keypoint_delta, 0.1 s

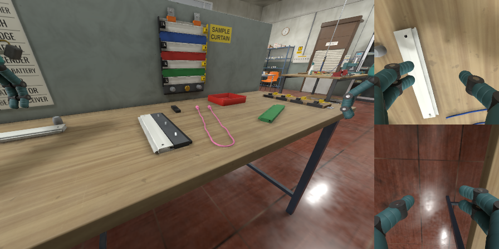R 471 120 316, -1 100 0, -55 0 83, 63, tips 0 -41 145, 12 39 146, -12 40 146. L -443 92 311, 2 100 0, 22 0 -98, 64, tips 0 41 145, 12 -40 146, -12 -40 147. Base. Head 0 24. Camera 1055, 0 40 91, 100 0 0

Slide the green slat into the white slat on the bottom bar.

R500500500502500497497500505t500500500i500500500m500500500 L500500500t500500500i500500500m500499501 B514493514 E499500
